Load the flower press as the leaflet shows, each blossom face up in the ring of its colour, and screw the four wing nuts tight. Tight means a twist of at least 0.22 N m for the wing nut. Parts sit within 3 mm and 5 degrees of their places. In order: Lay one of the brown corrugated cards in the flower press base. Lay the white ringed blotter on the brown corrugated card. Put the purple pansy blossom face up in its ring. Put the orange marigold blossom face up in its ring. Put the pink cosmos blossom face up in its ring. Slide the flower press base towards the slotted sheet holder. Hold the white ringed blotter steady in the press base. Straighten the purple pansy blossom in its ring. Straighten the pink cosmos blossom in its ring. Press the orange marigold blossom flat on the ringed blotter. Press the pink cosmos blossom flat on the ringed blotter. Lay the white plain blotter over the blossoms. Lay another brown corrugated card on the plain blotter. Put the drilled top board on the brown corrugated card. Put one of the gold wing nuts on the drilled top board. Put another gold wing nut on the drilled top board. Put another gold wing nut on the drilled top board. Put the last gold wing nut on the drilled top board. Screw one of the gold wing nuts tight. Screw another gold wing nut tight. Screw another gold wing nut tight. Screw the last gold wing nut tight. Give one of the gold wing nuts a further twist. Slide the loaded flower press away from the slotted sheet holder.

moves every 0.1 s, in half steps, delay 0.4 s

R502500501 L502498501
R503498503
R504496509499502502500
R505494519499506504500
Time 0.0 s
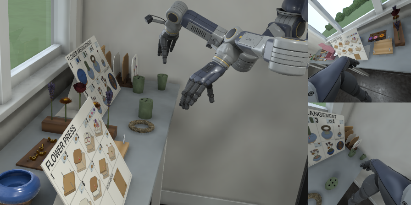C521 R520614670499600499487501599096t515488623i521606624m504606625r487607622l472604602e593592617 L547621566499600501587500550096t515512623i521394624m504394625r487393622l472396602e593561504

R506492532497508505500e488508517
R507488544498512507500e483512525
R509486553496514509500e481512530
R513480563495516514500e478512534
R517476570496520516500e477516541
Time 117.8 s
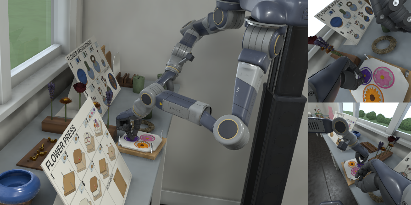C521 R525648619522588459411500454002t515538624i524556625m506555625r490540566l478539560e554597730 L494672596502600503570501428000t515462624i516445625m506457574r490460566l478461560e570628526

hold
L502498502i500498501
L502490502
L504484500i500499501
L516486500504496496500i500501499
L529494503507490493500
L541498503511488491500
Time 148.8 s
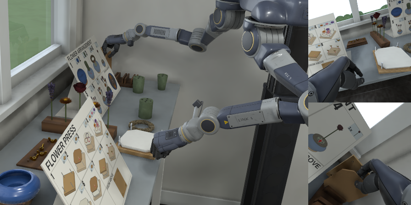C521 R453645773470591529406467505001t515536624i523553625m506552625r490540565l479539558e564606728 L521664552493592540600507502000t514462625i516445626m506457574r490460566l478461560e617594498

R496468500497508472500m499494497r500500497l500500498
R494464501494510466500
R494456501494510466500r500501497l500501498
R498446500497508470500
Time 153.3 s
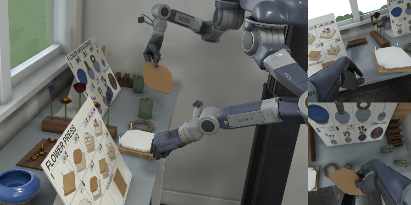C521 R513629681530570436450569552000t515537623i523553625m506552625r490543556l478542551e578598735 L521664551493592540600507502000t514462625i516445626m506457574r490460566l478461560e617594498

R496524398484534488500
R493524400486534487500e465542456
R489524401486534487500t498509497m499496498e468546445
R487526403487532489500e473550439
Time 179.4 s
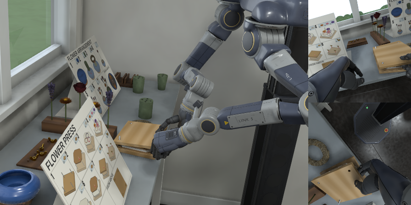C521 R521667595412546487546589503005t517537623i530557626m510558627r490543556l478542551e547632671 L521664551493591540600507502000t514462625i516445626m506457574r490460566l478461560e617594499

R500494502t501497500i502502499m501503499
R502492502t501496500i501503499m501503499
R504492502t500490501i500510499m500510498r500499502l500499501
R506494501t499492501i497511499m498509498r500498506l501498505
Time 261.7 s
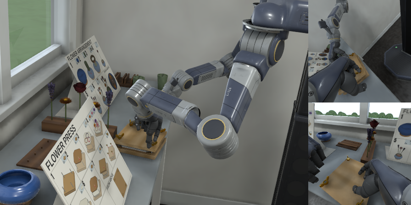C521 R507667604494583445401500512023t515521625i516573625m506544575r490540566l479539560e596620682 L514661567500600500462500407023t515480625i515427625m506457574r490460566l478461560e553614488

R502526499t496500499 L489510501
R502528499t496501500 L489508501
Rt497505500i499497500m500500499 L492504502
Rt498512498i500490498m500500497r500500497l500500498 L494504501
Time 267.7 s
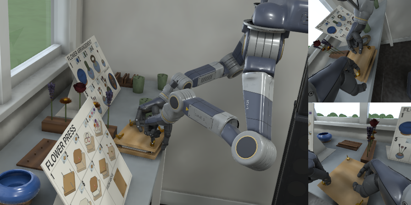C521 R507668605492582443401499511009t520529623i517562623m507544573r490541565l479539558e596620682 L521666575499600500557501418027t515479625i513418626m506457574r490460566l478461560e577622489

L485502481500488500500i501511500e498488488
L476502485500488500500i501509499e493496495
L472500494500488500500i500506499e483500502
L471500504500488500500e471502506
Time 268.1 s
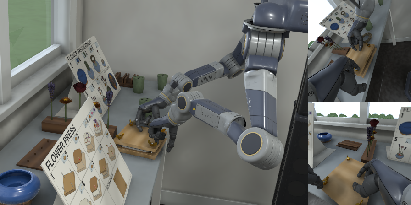C521 R507668605492582443401498511009t520528623i517562623m507544573r490541565l479539558e596620682 L524666571500600500564500423026t515480625i515420626m506457574r490460566l478461560e579617483

L473502514500488500500i499499500e472510515
L479502520500488500500i499496500
L489502526500488500500i498493501
L500502530500488500500i498491501
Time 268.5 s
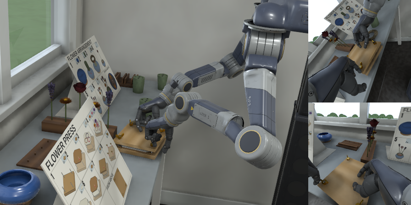C521 R507668605492582443401498511009t520528623i517562623m507544573r490541565l479539558e596620682 L519666568500600500570500429020t515480625i516432625m506457574r490460566l478461560e577616481

L510502528500488500500i498489502
L522502529500490500500i499487502e495514516
L531502525499490498500i499489502e484500504
L536504517501490497500i500490501e484492495
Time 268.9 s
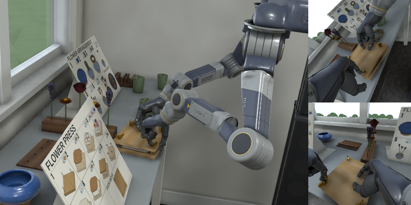C521 R507668604492582443401498511009t520528623i517562623m507544573r490541565l479539558e596620682 L516666572500600500576500436018t515479625i516436624m506457574r490460566l478461560e573620486

L536504508501490497500e490490489
L531502495500490500500i502502500e497488486
L524502485500490500500i502506500e500486482
L517502480499490498500i501509500e499484480
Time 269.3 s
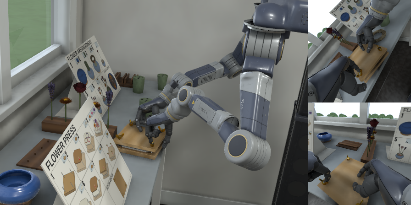C521 R507668604492582443401498511009t520528623i517562623m507544573r490541565l479539558e596620682 L520666576499600500582501443026t515479625i513421626m506457574r490460566l478461560e573622489

L504502478499490498500i501511500e498484483
L490500476500488500500i500511499e495486487
L481500481500488500500i500509499e487488489
L475500486500490500500i499505499e483492498
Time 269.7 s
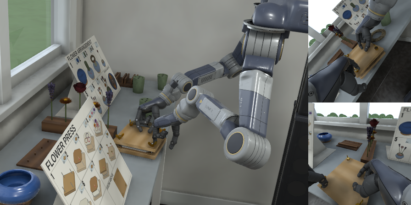C521 R507668605492582443401498511009t520528623i517562623m507544573r490541565l479539558e596620682 L525666575499600500586501450028t515480625i515417626m506457574r490460566l478461560e571620486

L470500495500492500500e485502506
L471502504i499499500e489510513
L475502513i499496500e490514519
L481502519i499494501
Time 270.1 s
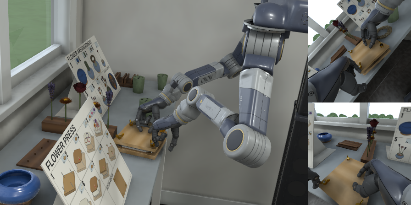C521 R507668605492582443401498511009t520528623i517562623m507544573r490541565l479539558e596620682 L523666571499600500590501457021t515480625i516430625m506457574r490460566l478461560e570617483

L491502525i498492501
L501502529i498490502
L509500527i499488502
L516502521i499489501
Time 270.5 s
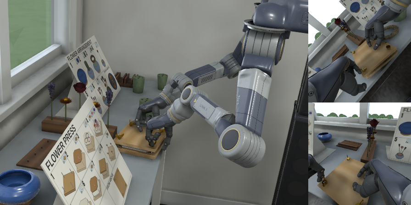C521 R507668604492582443401498511009t520528623i517562623m507544573r490541565l479539558e596620682 L518666572499600500591501460019t515479625i516435624m506457574r490460566l478461560e567618485

L510502515i500489501
L497502504i500491501
L491500496i501497500
Li501503500
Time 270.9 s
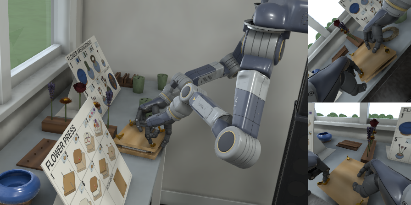C521 R507668604492582443401498511010t520528623i517562623m507544573r490541565l479539558e596620682 L518666576499600500592501460021t515479625i514430625m506457574r490460566l478461560e566621490

Li501506500
hold
hold
hold
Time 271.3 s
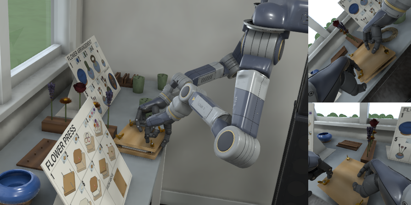C521 R507668604492582443401498511010t520528623i517562623m507544573r490541565l479539558e596620682 L517666576499600500591501460026t515479625i515420626m506457574r490460566l478461560e566621490

hold
L498502501
hold
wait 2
L495500503t500492500i500506500
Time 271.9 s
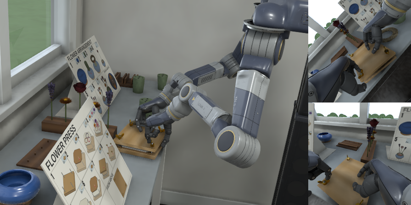C521 R507668604492582443401498511010t520528623i517562623m507544573r490541565l479539558e596620682 L518666576499600500591501459023t515480625i515426626m506457574r490460566l478461560e566621490

L491500505t500490500
L491500505t500495500i500507500
L493500504t500496500i500507500
L494502505t501491497i501511497m500500499l501500499
L493502504t500498500i500503500m500499500l501500500
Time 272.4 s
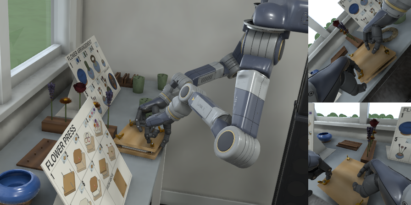C521 R507668604492582443401498511010t520528623i517562623m507544573r490541565l479539558e596620682 L517666576499600500591501460021t515478625i515427626m506457574r490460566l478461560e566621490

L495502503
L497504504500502500500m500500501
L499504503500508500500t500501500
L500502500500518500500
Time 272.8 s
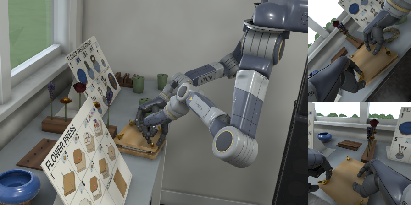C521 R507668604492582443401498511010t520528623i517562623m507544573r490541565l479539558e596620682 L515666577499600500591501459007t515469624i516437625m506457574r490460566l479461560e565622492

L499500498500528500500
L499500498500534500500
L500500500500536500500i500501499
L500500500500538500500
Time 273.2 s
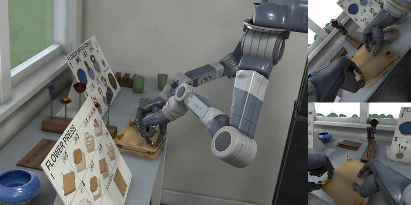C521 R507668604492582443401498511010t520528623i517562623m507544573r490541565l479539558e596620682 L515667578499600500590501457008t515470625i516437626m506456574r490460566l479461560e564622492

L500500500500538500500
L501500502502538499500
L501500502502538499500
L503500501500538500500
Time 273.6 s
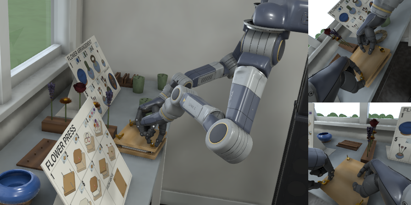C521 R507668604492582443401498511010t520528623i517562623m507544573r490541565l479539558e596620682 L515667578499600500578500437008t515469624i515436626m506457574r490460566l479461560e558614486

L503500501500538500500
L502500499499536498500i500502500
L502500499499536498500
L503500501502538499500
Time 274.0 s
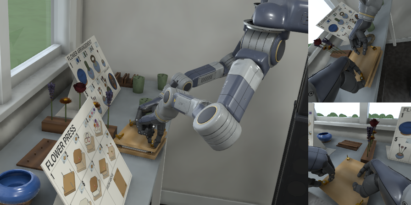C521 R507668604492582443401499511010t520528623i517562623m507544573r490541565l479539558e596620682 L514667578499600500556501417008t515470624i515437625m506457574r490460566l479461560e548602481

L501500502502538499500e442420535
L500500500500536500500e469460523
L500500500500536500500
L500498500500538500500
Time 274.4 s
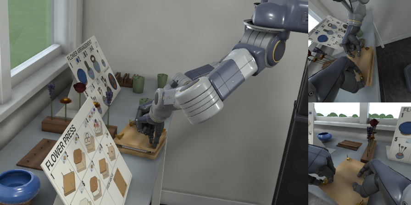C521 R507668604492582443401499511010t520528623i517562623m507544573r490541565l479539558e596620682 L515667578500600499531500405008t515470624i515437626m506457574r490460566l479461560e534585482

L502498499500538500500t498499500
L502500499500538500500
L501500502500538500500
L501500502500540500500t498499500
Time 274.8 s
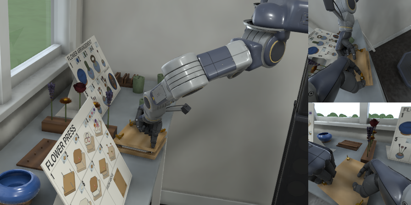C521 R507668604492582443401499511010t520528623i517562623m507544573r490541565l479539558e596620682 L514667578499600500504500400008t516470624i515437626m506457574r490460566l479461560e526575487

L500500500500538500500i500501499
L500500500500538500500e485508523
L500500500499538498500
L500500500499538498500
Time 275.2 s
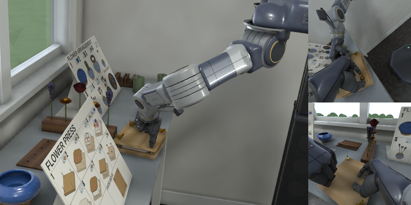C521 R507668604492582443401499511010t520528623i517562623m507544573r490541565l479539558e596620682 L515667578499600500476500403008t516470625i515437626m506457574r490460566l479461560e528582488

L500500500500538500500t498498499
L500500500500538500500
L501500502500538500500t497498499e477496534
L499500503498536501500
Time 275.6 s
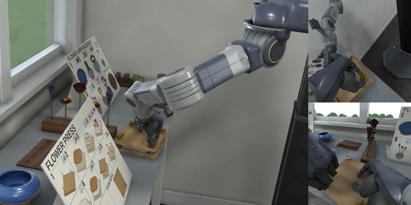C521 R507668604492582443401499511010t520528623i517562623m507544573r490541565l479539558e596620682 L515667578500600500449500414008t516470625i515438625m506457574r490460566l479461560e525585492

L498500501498536501500t498497499i500499500
L498500501500538500500t500493498i501504499m500500499r500500499l500500499
L501500502500538500500t500489497i501508498m500500497r500500497l500500497
L501500502500538500500t500485496i502513496e481492537
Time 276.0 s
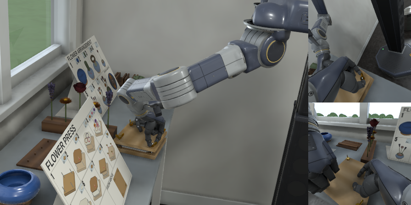C521 R507668604492582443401499511010t520528623i517562623m507544573r490541565l479539558e596620682 L515667578500600501427500432008t516470624i515438625m506457574r490460566l479461560e521586498

L501500502500538500500m500500497r500500497l501500497
L503500501500538500500t499489497i501507498m500500497r500500497l501500498
L503500501498538501500t499493498i501503499m500500497l501500498
L503500501498538501500t499496498i500499500m500500497r500500497l500500498
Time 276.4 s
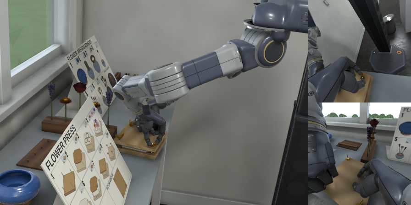C521 R507668604492582443401499511010t520528623i517562623m507544573r490541565l479539558e596620682 L515667577500600500411500455005t517468624i516440624m506456573r490460565l479461559e518586505

L503500501500538500500t498497499i499498500m500500497l500500498e488492538
L502500499500538500500t497498500i499498501m500500497r500499499l500499499
L502500499500538500500t497499500i500498501m500500499l500499500
L503500501498536501500t497499500i500498501m500500501r499499501l500499501
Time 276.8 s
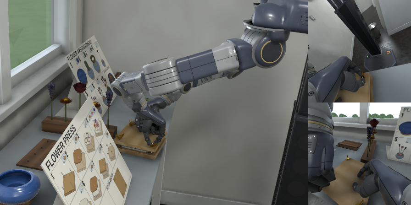C521 R507668604492582443401499511010t520528623i517562623m507544573r490541565l479539558e596620682 L515667578500600500402500482001t517466624i516443624m507456569r490460561l479461555e514585513

L501500502498538501500t498500499i500499500m500500503r499500502l500500502e492490536
L501502502500538500500t497500500m500500503r500500503
L501502502500538500500t497500500m500500503l500501502
L500500500498536501500r500500502e494488532
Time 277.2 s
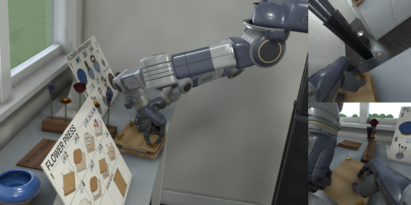C521 R507668604492582443401499511010t520528623i517562623m507544573r490541565l479539558e596620682 L515667577500600501401500511004t518467624i516440625m507456566r491459559l479460554e512583520

L500500500498530501500t496501500m499500502r500500502l501501502
L500502500501522502500
L500502500501512502500m500500502
Lr500500501
